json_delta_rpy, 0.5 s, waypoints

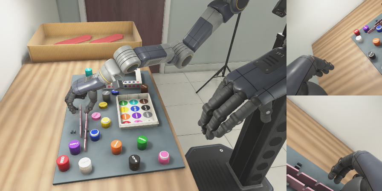R 692 40 41, 26 0 -96, 96 0 26, 26, tips 15 26 124, 23 67 125, 6 67 125, -10 40 66, -21 39 59. L 375 389 260, 0 0 -100, -100 0 0, 96, tips 15 12 123, 21 -106 124, 4 -106 125, -13 -107 122, -28 -104 102. Base. Camera 591 648 513, -15 -80 -57, -99 17 3

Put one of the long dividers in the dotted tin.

{"right": {"position": {"x": 0.0, "y": 20.7, "z": 5.5}, "grip": 0.26, "thumb": {"thumb_x": 0.2, "thumb_y": 0.4, "thumb_z": 0.0}, "index": {"index_x": 0.5, "index_y": -0.4, "index_z": 0.8}, "middle": {"middle_x": 0.0, "middle_y": 0.2, "middle_z": 0.1}, "ring": {"ring_x": 0.0, "ring_y": 0.1, "ring_z": 0.5}, "little": {"little_x": 0.1, "little_y": -0.3, "little_z": -0.2}}, "left": {"position": {"x": -0.8, "y": -0.6, "z": 0.5}, "rotation": {"roll": 0.1, "pitch": -0.1, "yaw": 0.0}}, "base": {"forward": -0.5, "left": -0.4, "turn_left": 0.0}}
